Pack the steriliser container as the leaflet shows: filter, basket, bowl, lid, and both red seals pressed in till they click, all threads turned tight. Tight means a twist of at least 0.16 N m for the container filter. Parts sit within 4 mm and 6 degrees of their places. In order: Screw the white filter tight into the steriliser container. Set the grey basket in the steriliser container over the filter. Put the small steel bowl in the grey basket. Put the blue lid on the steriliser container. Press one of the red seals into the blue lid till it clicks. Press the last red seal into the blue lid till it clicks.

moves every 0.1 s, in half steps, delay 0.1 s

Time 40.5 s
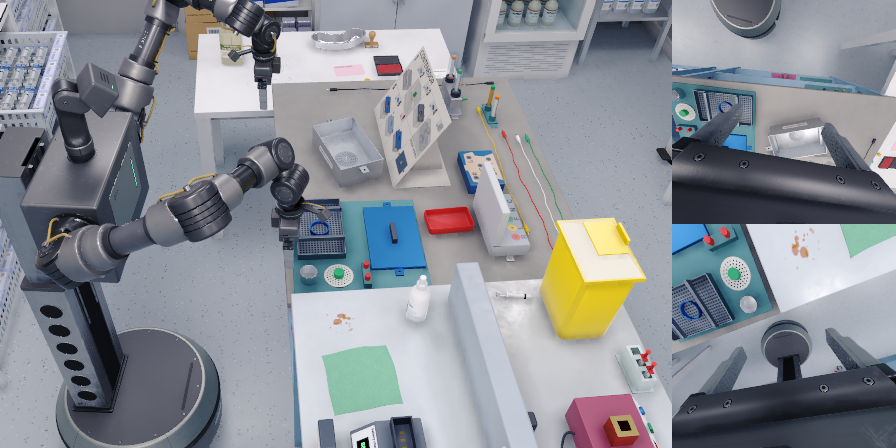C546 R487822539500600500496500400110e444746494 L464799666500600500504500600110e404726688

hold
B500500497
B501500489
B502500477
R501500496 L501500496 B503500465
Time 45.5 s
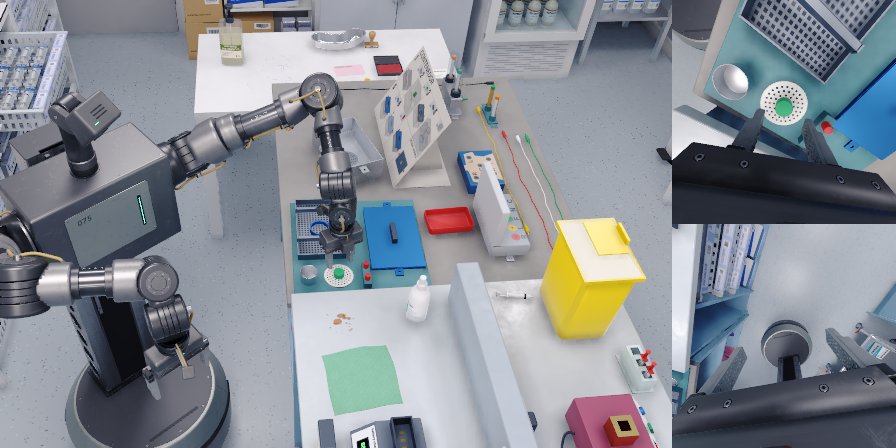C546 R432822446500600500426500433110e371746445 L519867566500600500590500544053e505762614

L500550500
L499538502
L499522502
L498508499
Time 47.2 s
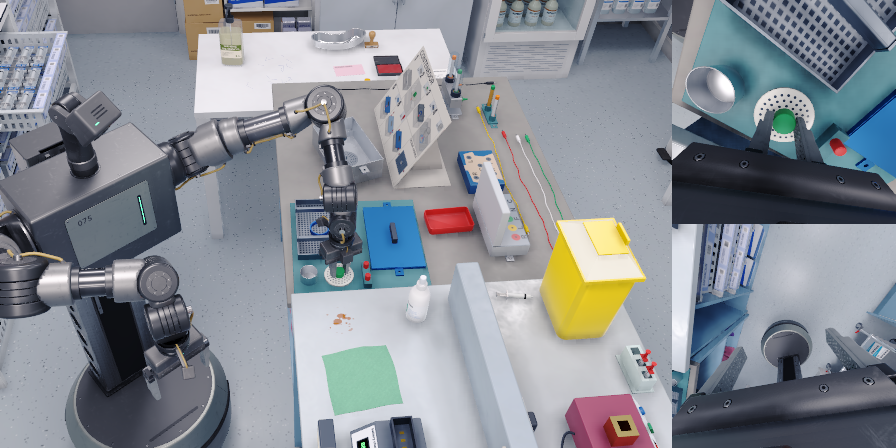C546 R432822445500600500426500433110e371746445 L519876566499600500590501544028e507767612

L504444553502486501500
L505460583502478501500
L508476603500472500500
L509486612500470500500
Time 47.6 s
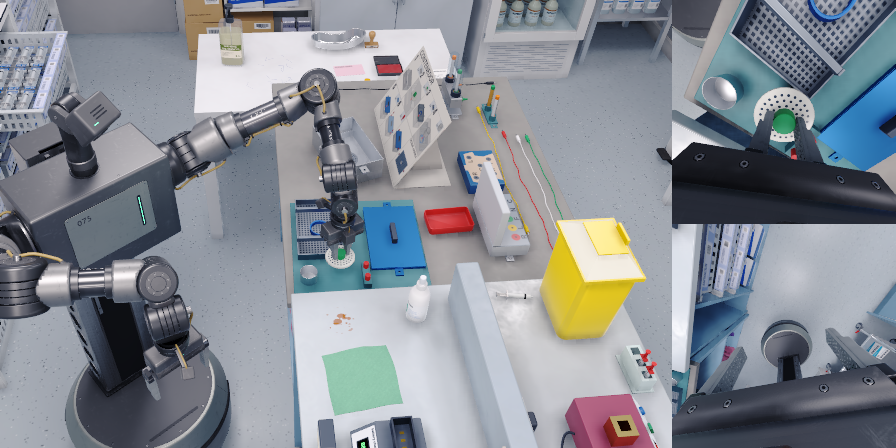C546 R432822445500600500426500433110e371746445 L520866576500600500586500552028e502764626

L510488609503470499500e464574612
L506490590503476499500e467572588
L502494567502482501500e472546556
L505492555502484501500e476510536
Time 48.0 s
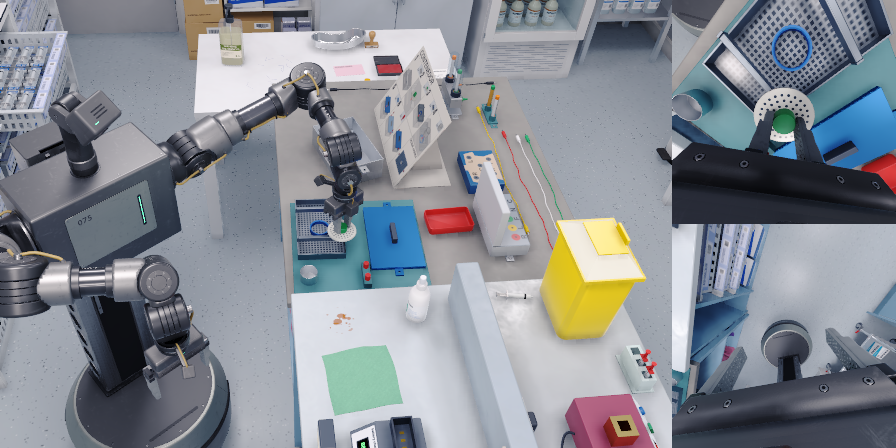C546 R432822446500600500426500433110e371746445 L521863597500600499574501568028e494778649

L503492555502486501500e472472528
L505490572503482499500e459422523
L505488598502474501500e447400522
L508482614500470500500e441414527
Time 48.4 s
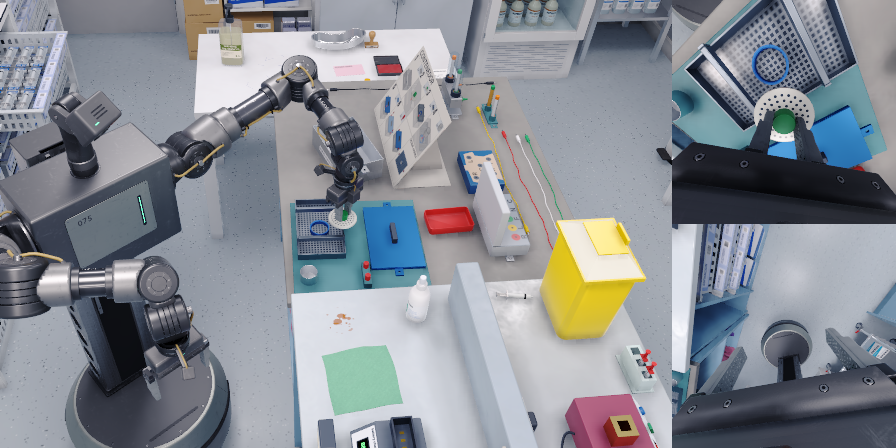C546 R432823445500600500426500433110e371746445 L522862609499600500566501575028e488773656

L507482616498470499500e444444530
L508486614500470500500
L510486615502468501500
L510486615503468499500
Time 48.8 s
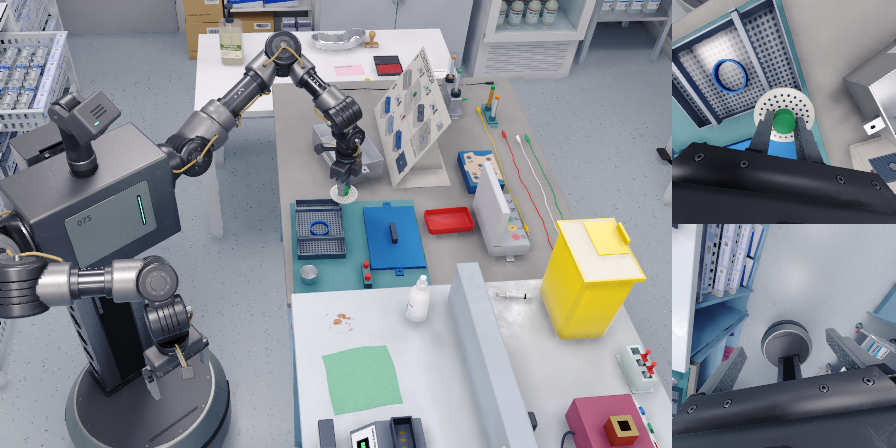C546 R432822446500600500426500433110e371746445 L523858633499600499548501588028e476760661

L508484614501470498500
L506484614500470500500
L507484612502470501500
L509486612502470501500
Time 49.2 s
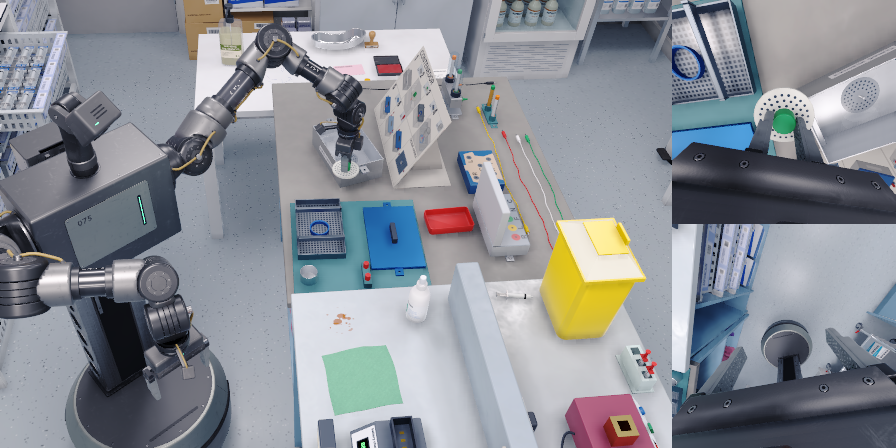C546 R432822446500600500426500433110e371746445 L525855657500600499527501596028e469757665

L511486613502470501500
L509486611500470500500
L506486607503470499500
L506498586503476499500
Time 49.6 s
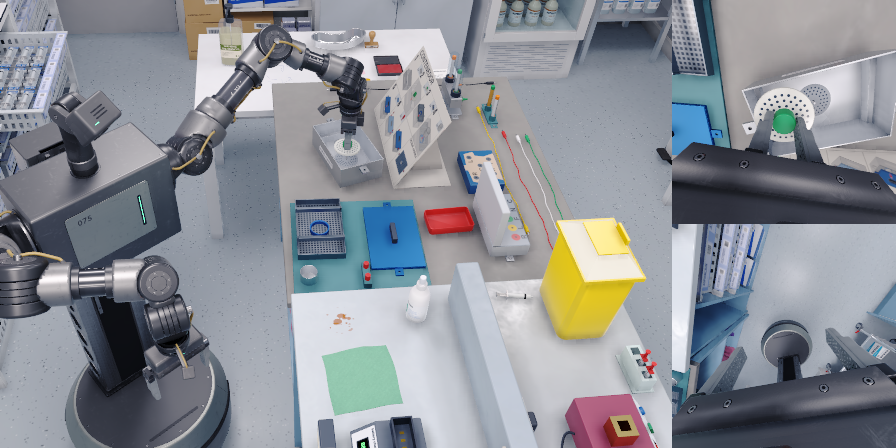C546 R432822445500600500426500433110e371746445 L527853681499600499505501600028e469758666

L504514562502484501500
L502530533500492500500
L501534513
L501526503
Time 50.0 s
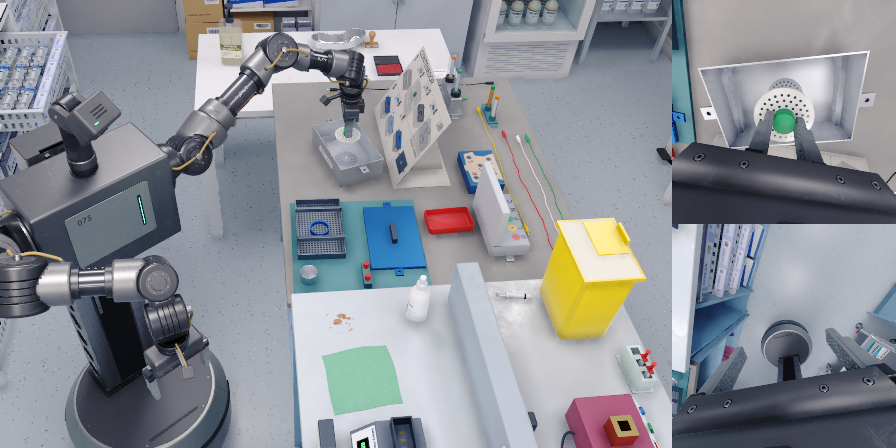C546 R432822446500600500426500433110e371746445 L527855695499600499492501600028e473764667

hold
hold
hold
hold
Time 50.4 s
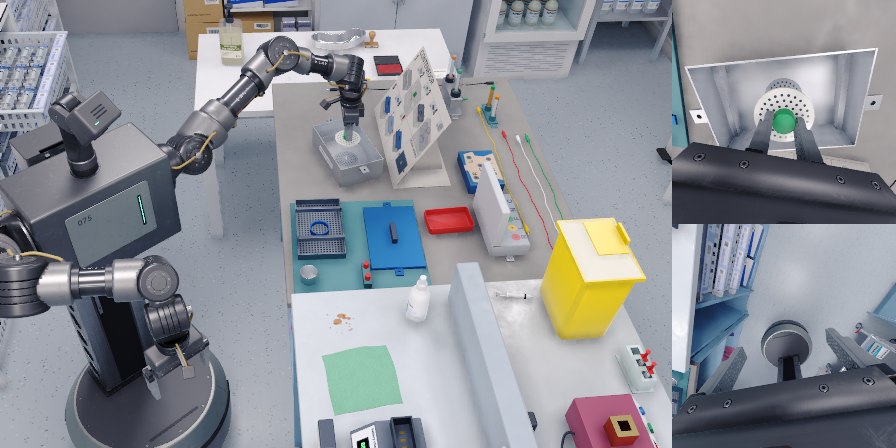C546 R432822446500600500426500433110e371746445 L527858695500600499492501600028e473766667

hold
L498518499
L498540499
L498560499503500499500
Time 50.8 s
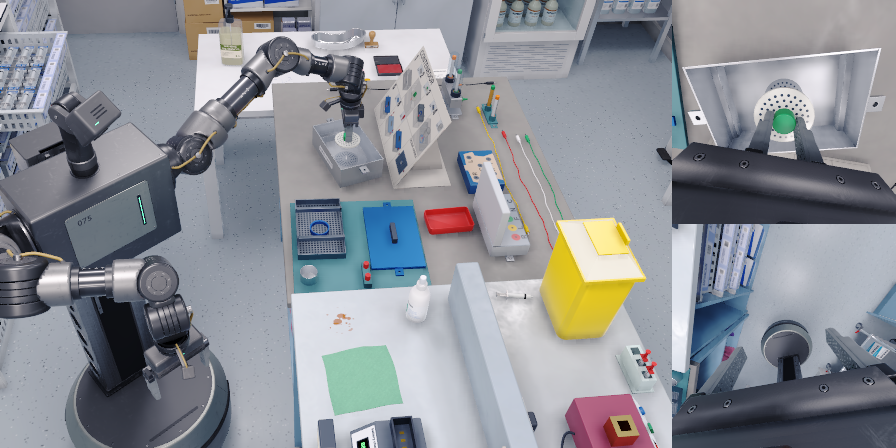C546 R432822445500600500426500433110e371746445 L527861695500600499492501600028e473767667

L498564499
L499558497
L498546499
L500532500
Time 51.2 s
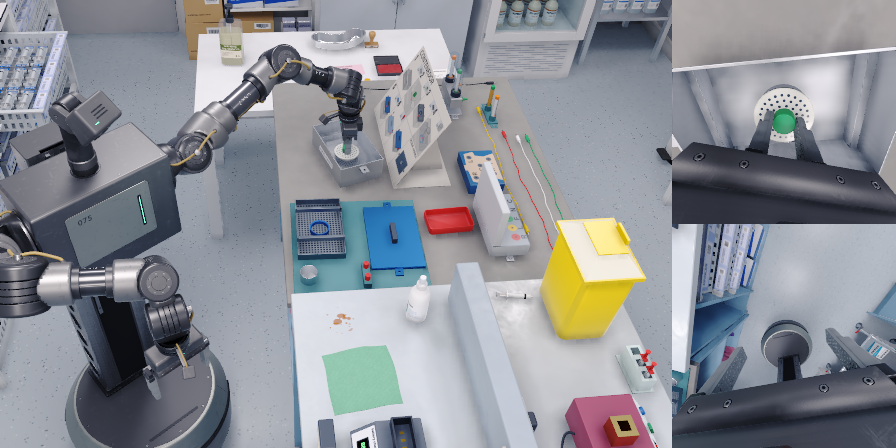C546 R432822446500600500426500433110e371746445 L527873695500600500492500600028e474774669

L500520500
L500514500
L497514501
hold
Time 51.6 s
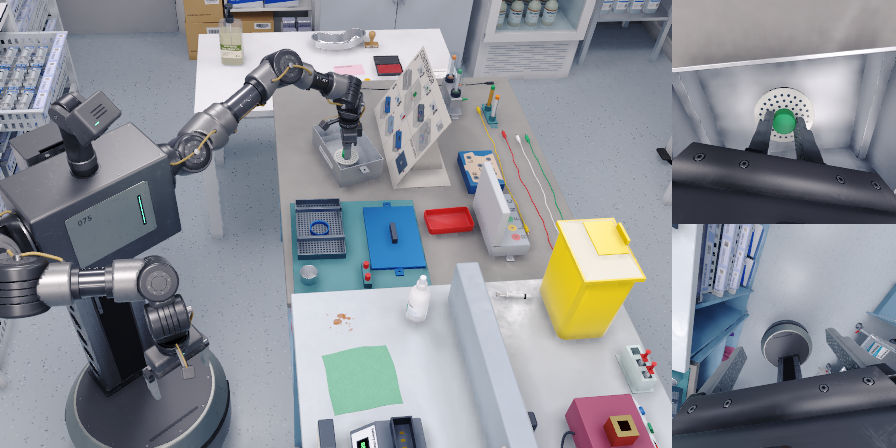C546 R432822446500600500426500433110e371746445 L527878695500600500492500600028e475778669

L500502500
hold
hold
L500500500502540501500
L500502500502580501500
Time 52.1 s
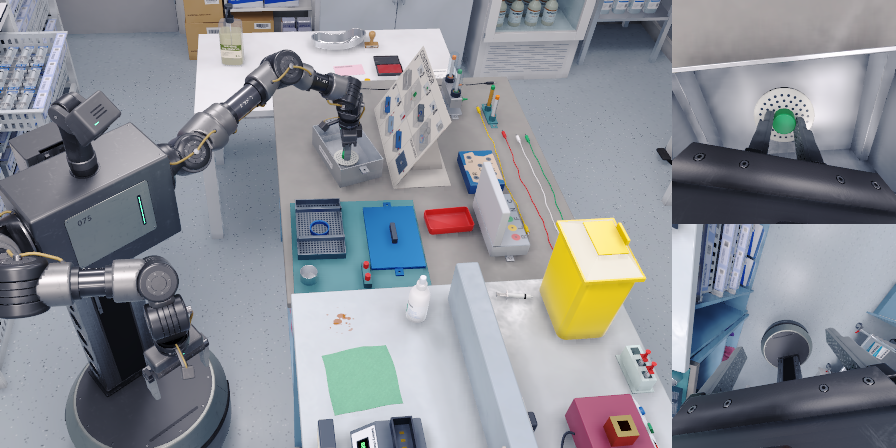C546 R432822445500600500426500433110e371746445 L527879695500600500495500600028e476778669

L500502500500604500500
L499502502500610500500
L499502502502614501500
L499502502503614499500
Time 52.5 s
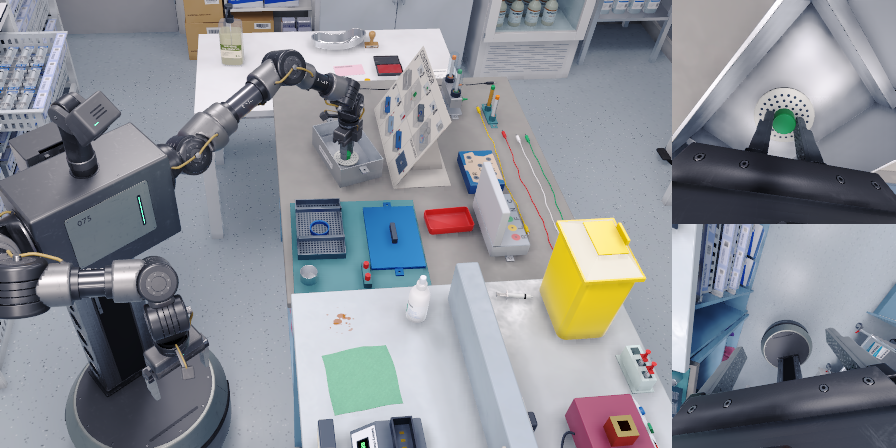C546 R432822445500600500426500433110e371746445 L527879695500600500564500577028e477775667

L500502500501614498500
L500502500500614500500
L499502502501614498500
L501502503501614498500
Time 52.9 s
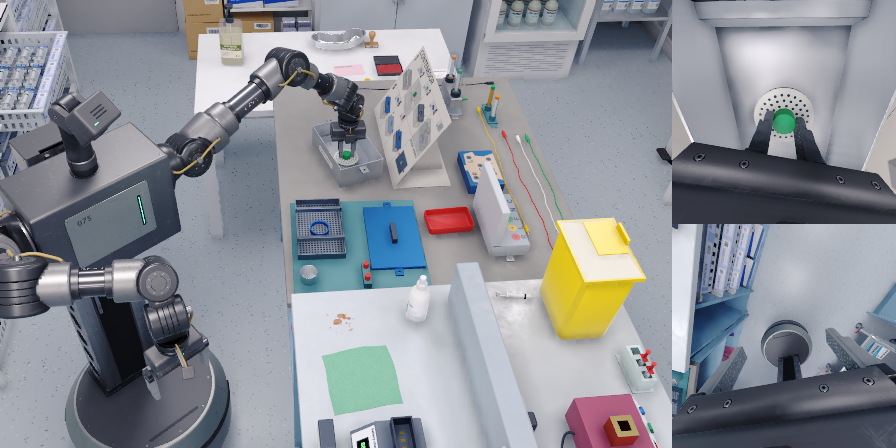C546 R432822445500600500426500433110e371746445 L527879695500600500600500506028e480772664

L501502503500614500500
L502502501501616498500
L502502501501614498500
L502502501500614500500e520498476
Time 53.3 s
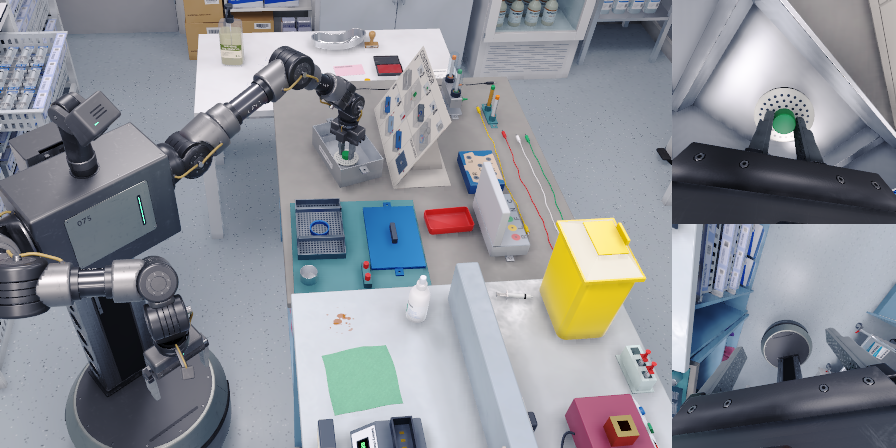C546 R432822445500600500426500433110e371746445 L527879695500600500572500430028e483770660

L502502501500614500500
L502502501500614500500
L502502501500616500500
L502502501500614500500
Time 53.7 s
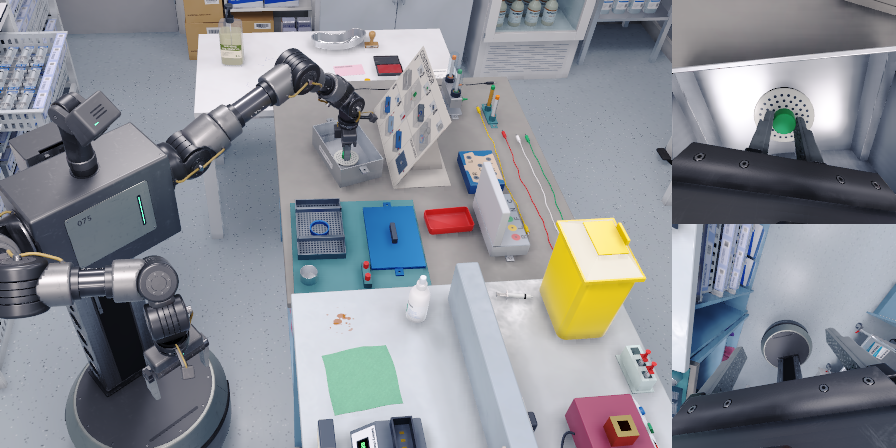C546 R432822445500600500426500433110e371746445 L527879695500600500498500400028e487770655

L502502501500614500500
L502502501500614500500
L500502500500614500500
L500502500500612500500
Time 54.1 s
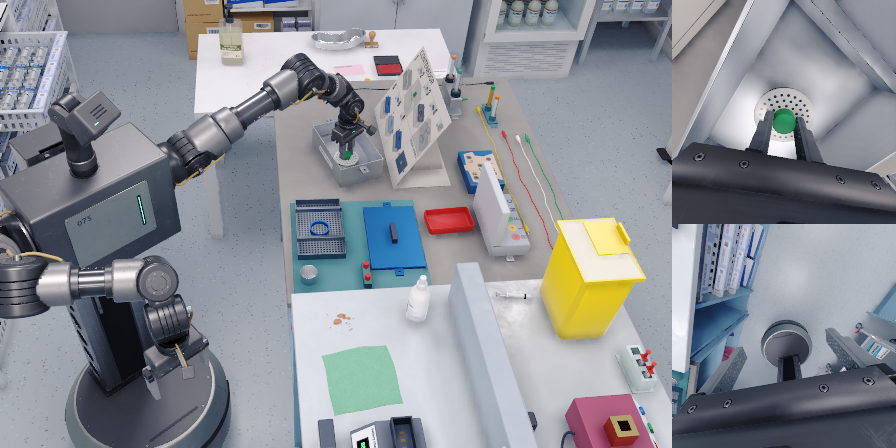C546 R432822445500600500426500433110e371746445 L527879695500600500425500434028e491772651

L500502500500606500500
L501502498500596500500
L501502498500560500500
L500502500500522500500
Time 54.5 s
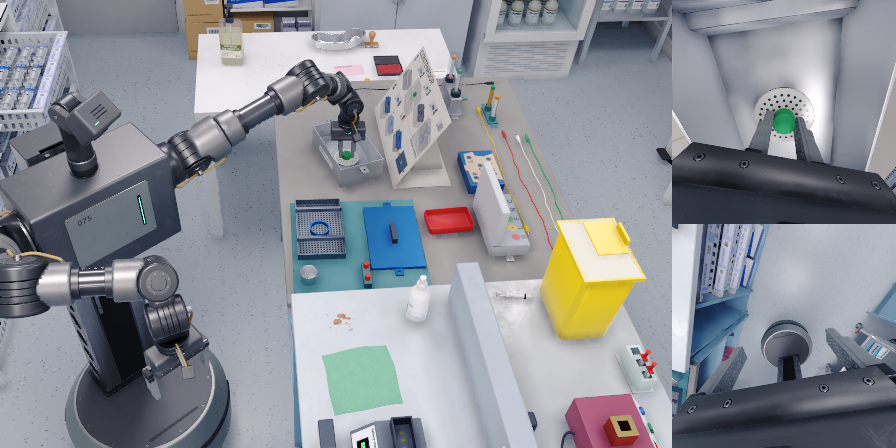C546 R432822446500600500426500433110e371746445 L527879695500600500400500500028e494775648

L500502500500504500500
hold
hold
L500500500500500500500
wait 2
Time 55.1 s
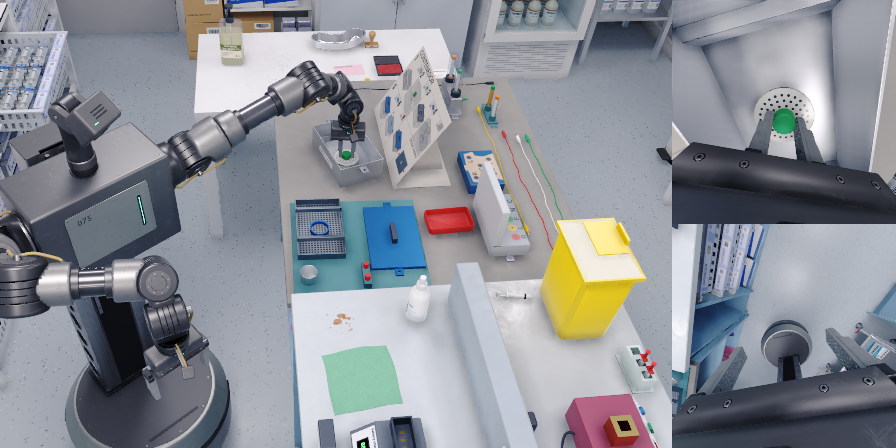C546 R432822446500600500426500433110e371746445 L527879695500600500400500505028e495775648

hold
L500500500500498500510
hold
hold
hold
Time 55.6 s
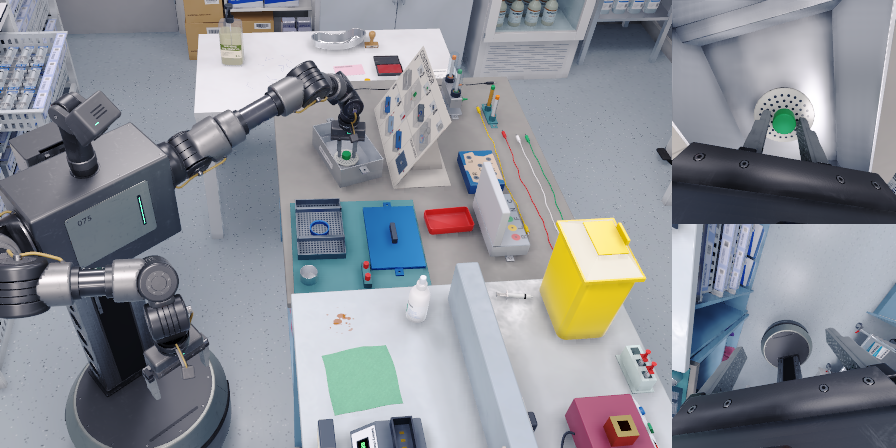C546 R432822446500600500426500433110e371746445 L527879695500600500400500505038e495775648

L500500500500486500500
L500500500500450500500
L499498497500416500500
L499498497500396500500
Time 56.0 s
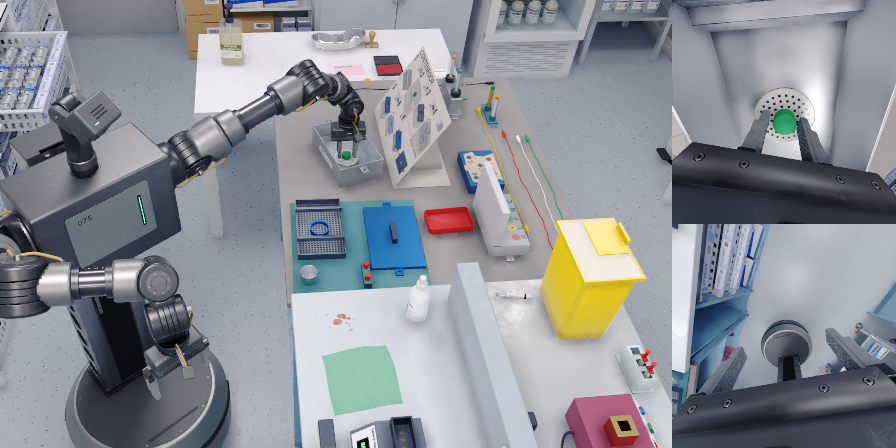C546 R432822445500600500426500433110e371746445 L527879695500600500402500482038e494775649

L498498499500390500500
L500500500500386500500
L500500500500386500500
L500500500500388500500
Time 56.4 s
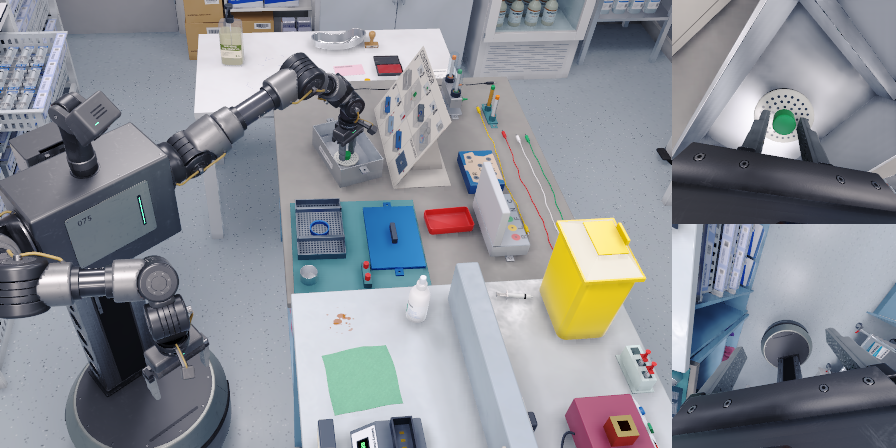C546 R432822445500600500426500433110e371746445 L527879695500600500445500417038e491772652

L500500500500388500500
L500498500500386500500
L500498500500386500500
L500498500502386501500
